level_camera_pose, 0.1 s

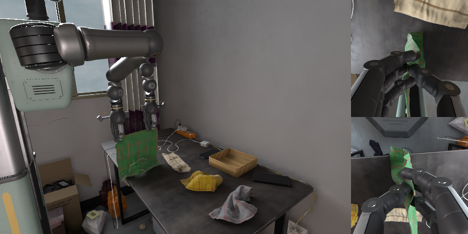R -297 323 931, -2 100 2, -55 -3 84, 0, tips 0 -5 145, 23 -3 145, 0 10 149, -23 -3 145. L -143 302 1030, -2 100 3, 53 3 -84, 0, tips 0 8 145, 23 0 145, 0 -8 149, -23 4 145. Base. Camera 1255, -1 23 97, 100 4 0
R426581483498600502445497584000t500500500i500500500m500500500r500500500 L464575507498600503553503416000t500500500i500500500m500500500r500500500 B500500500

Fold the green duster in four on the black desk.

R424584486497600504445495584000t500510495m500487495r500498499 L462578511497600504554504416000t500492497m500512495r500499500
